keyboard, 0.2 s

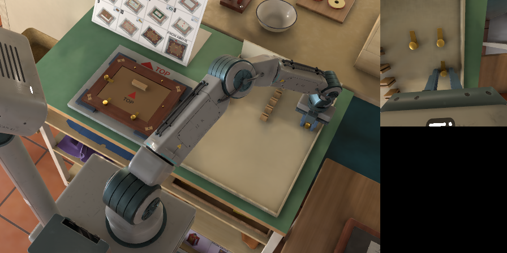R 445 1300 812, 0 100 1, 87 0 -50, 25. Base. Camera 1319, 3 85 52, 100 -4 0

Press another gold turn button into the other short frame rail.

> x25
